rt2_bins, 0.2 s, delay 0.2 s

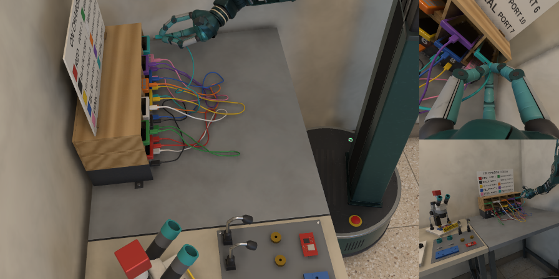R 582 16 176, 95 22 -23, 27 -93 25, 4, tips 0 -9 152, 10 6 155, -9 5 154. Base. Camera 245 1081 1058, 13 -61 -78, -99 -14 -6

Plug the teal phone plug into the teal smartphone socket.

0 128 129 128 128 128 128 255 128 128 128 128 128 128 128 128 128 128 128 128
